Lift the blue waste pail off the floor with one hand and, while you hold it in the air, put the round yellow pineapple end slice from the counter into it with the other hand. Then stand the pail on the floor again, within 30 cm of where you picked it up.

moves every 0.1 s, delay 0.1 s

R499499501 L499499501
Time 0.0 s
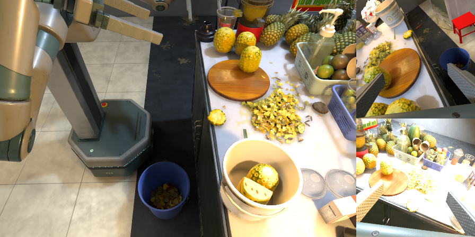C550 R485567381585548523529495404128e400602323 L530617503505554416408535517128e472635594

R499501500 L498498500500501500500
R499505499500500501500 L497496498500502500500
R500513496501501502500 L496491493500504501500
R501522492501501504500 L494486488501506501500
R503535487502502506500 L492479482501509502500
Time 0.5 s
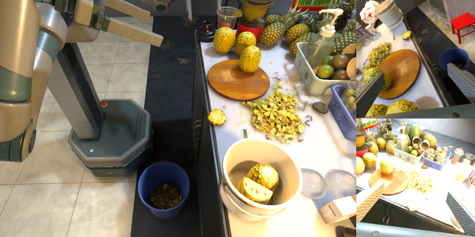C550 R485568381584548523529496404128e400604324 L530616502503554416408534519128e473635594

R503545482502502507494 L491474476502511503500
R503555480503503508500 L491468469502514503500
R501561478502504509493e478545520 L491464462503515504494
R500565478502504509500 L493462458503515504500
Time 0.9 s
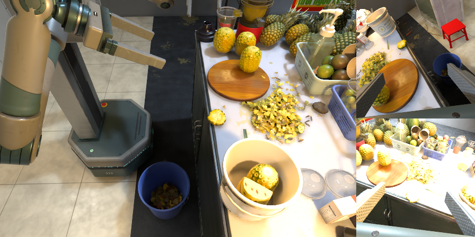C550 R486582375581554523527500404122e397616328 L527609494492556417410531530128e481628587

R498566478501504509492 L496463455504514504497
R497566479502504509500 L500465454504512504500e533453456
R495567480501504509493 L503467452504510503496e529450458
R494567480501505508500 L506470451504508503500
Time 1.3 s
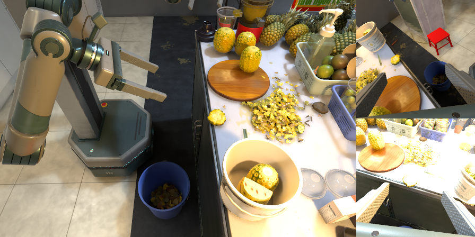C550 R486604368576561521522505403107e388631336 L526597480475558423415525546119e494614572

R493567481500505508493 L509473450505506503496
R492567482500505507500 L511476449505504503500
R491567483500505507492 L513479448505502502496
R489568485500505507500 L515483446505500502500
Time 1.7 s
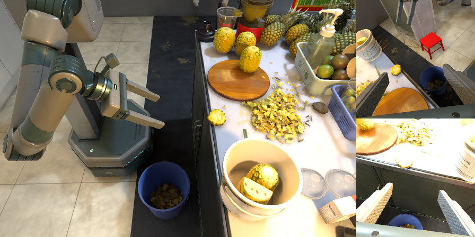C550 R485627361571568518517508402093e379643346 L529588463466561429418518555111e501598556

R488567486500505506493 L516487446505498502496
R488567486500506506500 L518491445505495502500
R487567487500506505493 L519495444505493501496
R487567488500506505500 L519500444505490501500
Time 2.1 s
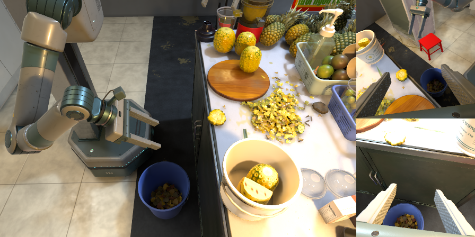C550 R482650356567573514511510401078e370652358 L534583445464564432418512556103e504583538

R486567489500506504497 L519505444505488501500
R486567490500507504500 L518511444505485501500
R486567491500508504500 L517516445505483501500
R486567492500508504500 L515522447504481501500
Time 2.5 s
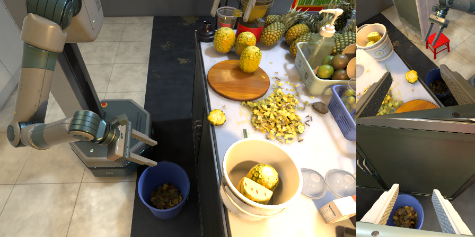C550 R478673351564576510503511401068e362658370 L541584426470568433412507547099e501573521

R486568492500508503500 L512526450503479501500
R486568494500508503500 L509530455503478501500
R486567494499508503500 L505532459502478501500
R486567495499509503500 L502535464502478501500e494532488
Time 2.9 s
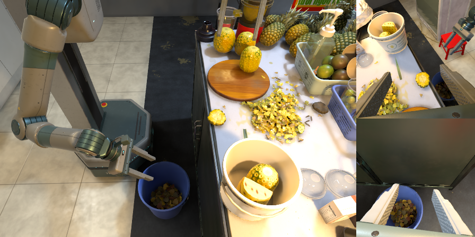C550 R473696349562578505494511401068e358663382 L545592408483571431404503527099e498573510

R487567496499509502500 L499536467501478501500e495535492
R487567497500510502500 L495538471501478501500
R487567498500510502500e508515534 L492539474500478501500
R488567498500510502500e512514533 L489540477500479501500
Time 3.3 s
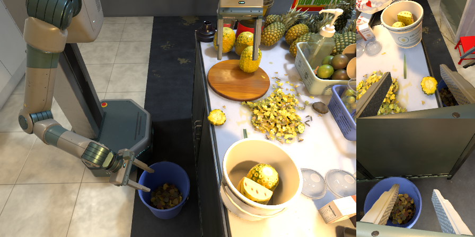C550 R469718347560580499484511402068e357668393 L546605396499572431400501502099e496583507

R489568499500511501500e515514532 L488541480500479501500
R490567500500511501500e517514528 L487540483500480500500
R490564500500511501500e518513525 L486538485500481500500
R491556500499509502500 L486532488500484500500
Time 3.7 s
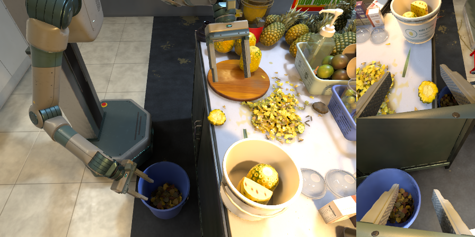C550 R466741346558581493472511405068e361672403 L543619389515573433403500477099e495594507

R493547501499508501500 L487526491500487500500
R495535501499506501500 L490519495500491500500
R496524501500505501500 L492514497500494500500
R498513501 L495508499500496500500
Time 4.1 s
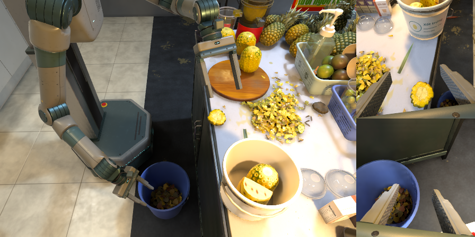C550 R463759346556582487463511408068e366675409 L539629385526573437408500462099e493601506

L497503500
R499501500
hold
hold
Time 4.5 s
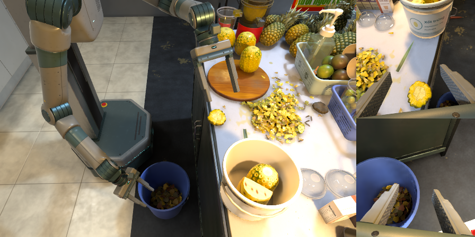C550 R463762346555582486461511409068e367676410 L538631385529573438409500458099e492602505

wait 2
R499498500 L498498502
R499497500
hold
L499498502
hold
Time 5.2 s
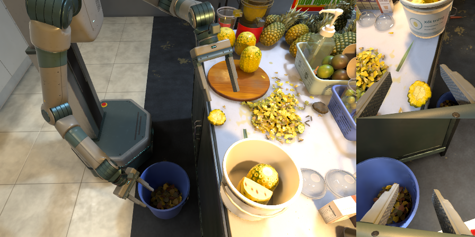C550 R463762346555582486461511409068e367676410 L537631385529573438409500458099e492602505

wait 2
R500500501 L499499501
R500504501e502506501 L499504501e499506498
R500512501e502515501 L499512501e499514498
R499522501e502523501 L499522501e499523498
R499530500e502527499 L499530501e499529499
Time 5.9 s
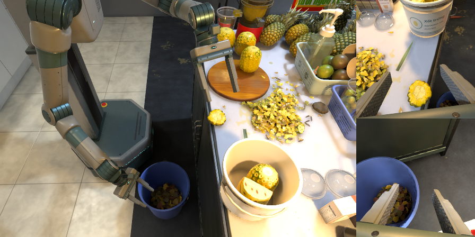C550 R463764346555582486461511409068e368677410 L537632385529573438409500458099e492604505

R500532500e503528499 L499531501e499530499
R500529500e502528499 L499530501e499529499
R500526500e501528500 L499526501e499528499
R500525500e500528500 L499525501e500527499
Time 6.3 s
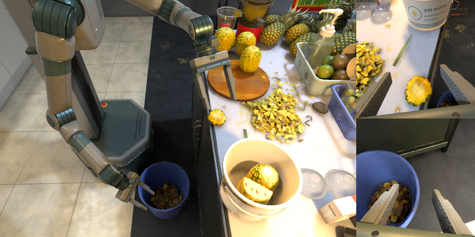C550 R463774346555582486461511409068e368687410 L537643385528573438409500458099e492613506

R499522500e499528500 L499521501e500525498
R500514501e498521501 L499514501e500518498
hold
hold
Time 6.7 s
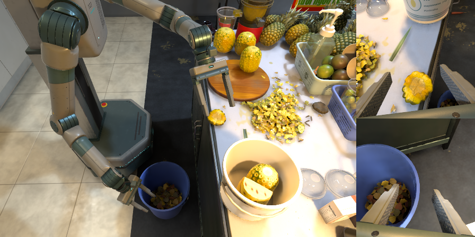C550 R463782346555582486461510409068e368696410 L538651385528573438409500458099e492622506

hold
R499500500
hold
hold
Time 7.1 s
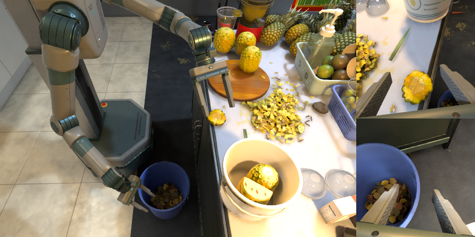C550 R463782346555582486461511409068e367696410 L537651385529573438409500458099e492623505

R501503500 L499501501
R502508500500500500494 L499505501
R504518499 L499512502
R506527498500501500494 L500517502
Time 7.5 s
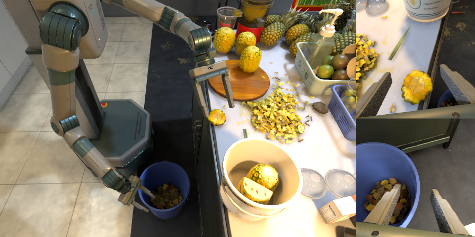C550 R463784346555582486461511409062e368697410 L537652385529573438409500458099e492623505

R509538496 L500520503
R511545496500501499496 L500521502500500500489
R511545496 L500518503
R508540496 L500512502
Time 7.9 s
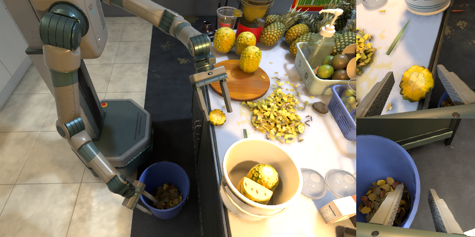C550 R466797345556582486460511409052e375698406 L538659386528573438409500458088e491626506

R506529498 L499506502
R504519498
L499500501
R501503499499500501497
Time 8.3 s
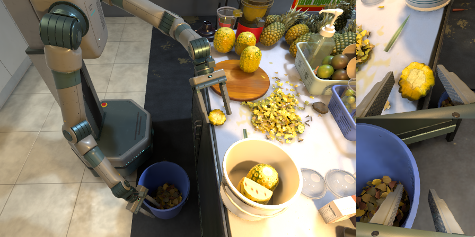C550 R469807344556582486460511409052e384698401 L538661386528573438409500458088e491628507

R499501500500500501497
hold
R499499500500500500500
hold
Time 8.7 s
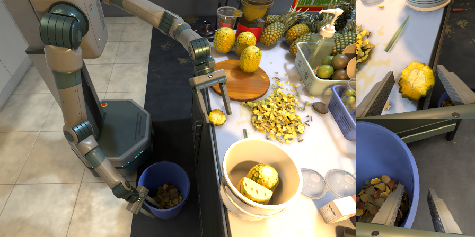C550 R469808344555582485460511409049e385698400 L538662386528573438409500458088e491628507

R500498501
hold
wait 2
L499499501500500500497
hold
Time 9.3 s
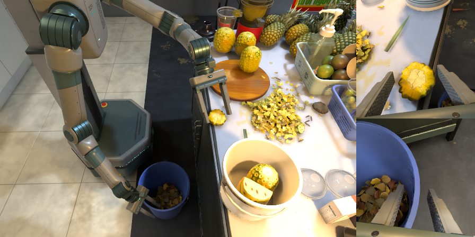C550 R469808344555582485460511409049e385698401 L538661386528573438409500458088e491628507

hold
L499499501499500500497
hold
L499499501500500500497
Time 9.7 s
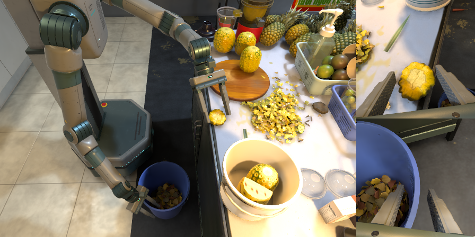C550 R469808344555582485460511409049e385698401 L538662386528573438409500458082e491628507

hold
L499498501500500500497
hold
L499498501500500500497
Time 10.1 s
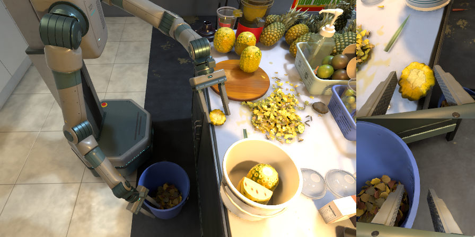C550 R469808344555582485460511409049e385698401 L538662386528573438409500458076e491628507

hold
L499499501500500500497
hold
hold
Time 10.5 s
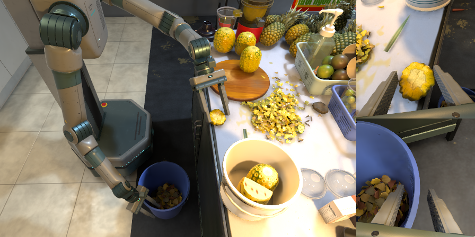C550 R469808344555582485460511409049e385698401 L538661386528573438409500458072e491628507

L499499501500500500497
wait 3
R500499500500500500460
R500499500500500500460
R500499500500500500460
R499498500500500500481
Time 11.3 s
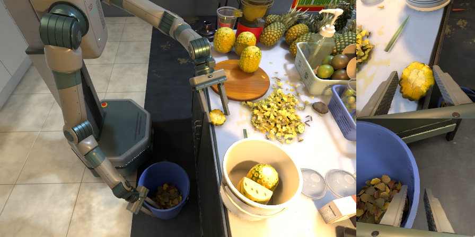C550 R469808344555582485460511409019e385698400 L538661386528573438409500458071e491628507

R499499499
hold
hold
hold
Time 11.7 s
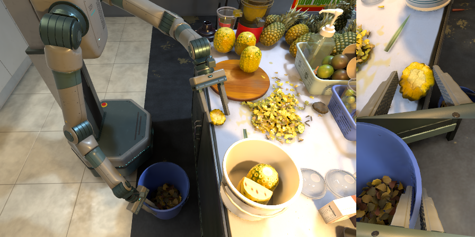C550 R469808344555582486460512409015e385698400 L538661386528573438409500458071e491628507

hold
R500496502498498500500 L499496501
R501492505 L498491502
R504483511e491503517 L496483504
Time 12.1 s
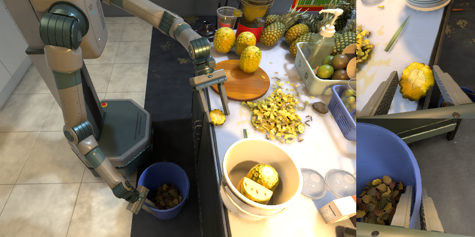C550 R469807344555582486460512409015e385698400 L538661386528573438409500458071e491628507

R505475516498498500500e488503524 L493475507500500500497
R507466520 L487471511500501500500
R507460520 L479472514501502500497
R506460516 L475482515501503500500
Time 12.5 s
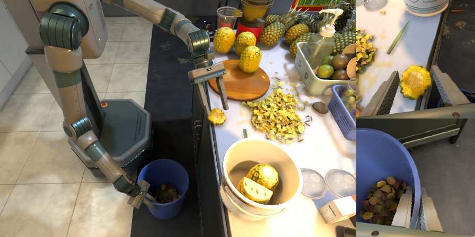C550 R471800350555582486461510409013e382699407 L536654388528573438409500459064e492626508

R504471509 L481491511501502500497
R502483504
R500499500500500500500 L499499501500500500497
hold
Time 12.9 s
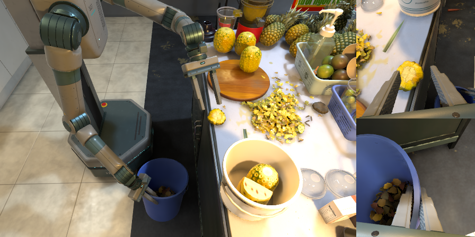C550 R472792353554582483461507408013e378700415 L530651391527574438408500461058e494625513

L501498500500500500497
hold
L499498501500500500497
hold
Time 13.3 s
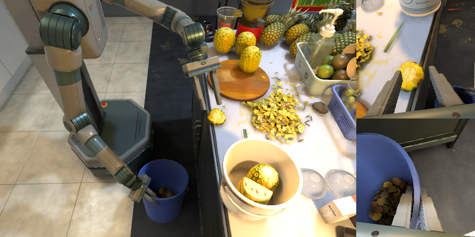C550 R471794352553583481461504408013e379700415 L531651391527574438408500461052e494625512

L499499501499500500497
hold
L499499501500500500497
hold
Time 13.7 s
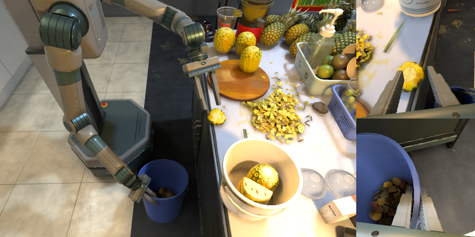C550 R471794352553583481461504408013e379700415 L531651391527573438408500461046e494625512

L499498501500500499497
hold
L499498501500500500497
L499499501500500500500
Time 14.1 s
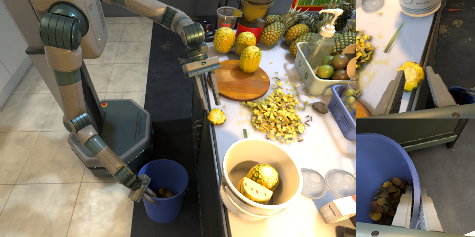C550 R471794352553583481461504408013e379700415 L531651391527573438408501461040e494625512

L499499501500500500497
L499499501
L499498501500500500497
hold
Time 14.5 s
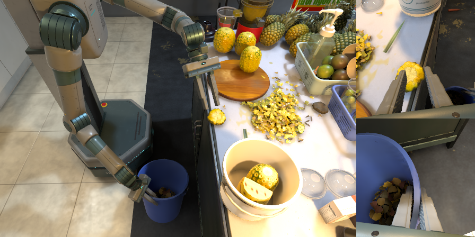C550 R471794352553583481461504408013e379700415 L531651391527574438408501461034e494625512

L499498501500500500497
hold
L499499501500500500497
hold
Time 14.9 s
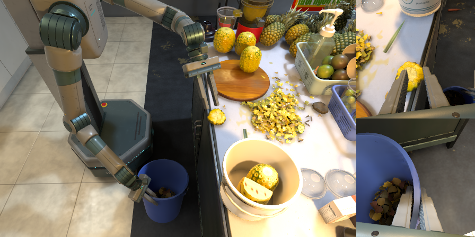C550 R471794352553583481461504408013e379700415 L531651391527574438408500461028e494625512

L499499501500500500497
hold
L499498501499500500497
hold
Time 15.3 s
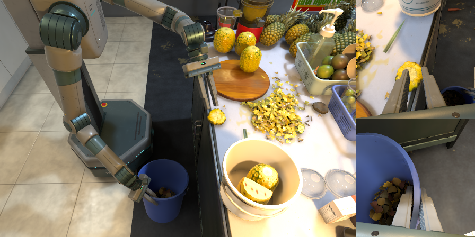C550 R471794352553583481461504408013e379700415 L531651391527574438408500461022e494625512

L499498501500500500497
hold
L498499501500500499497
hold
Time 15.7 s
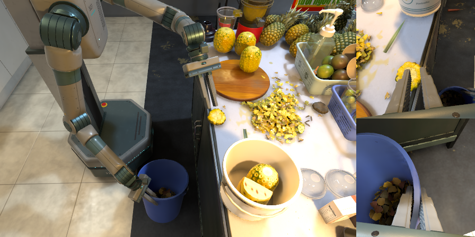C550 R471794352553583481461504408013e379700415 L531651391527574438408500461016e494625512

L499499502500500500497
hold
L499498501500500500497
hold
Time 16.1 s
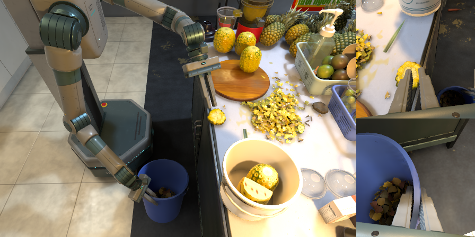C550 R471794352553583481461504408013e379700415 L531651391527574438408500461010e494625512

L499498501500500500497
hold
L499498501500500500540
L501499499499500500540
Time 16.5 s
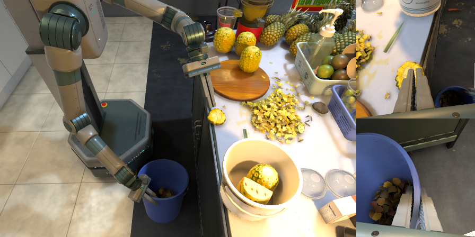C550 R471794352553583481461504408013e379700415 L531651391527574438408500461004e494625512

L505501497499499499540
L511504493499499500540
L516506489499498500540
L517506488499498500515
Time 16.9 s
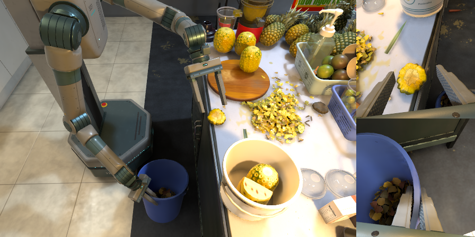C550 R471794352553583481461504408013e379700415 L533652389527573438408500460096e494625511

L514504490
L508502494
hold
L501499501
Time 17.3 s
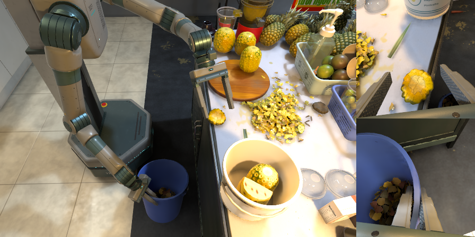C550 R471794352553583481461504408013e379700415 L538654386528573438409500459099e492624506

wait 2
L499500501
L499503501500500500497
L499509502
L499514502
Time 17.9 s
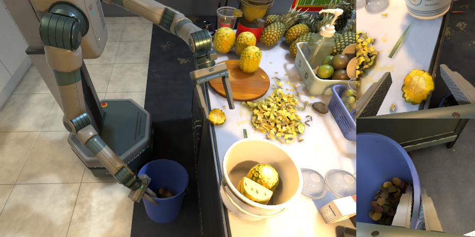C550 R471794352553583481461504408013e379700415 L538654386528573438409500458099e492624506

L499517503499500499497
L499517503
L499514502499500500497
L499509502500500500500
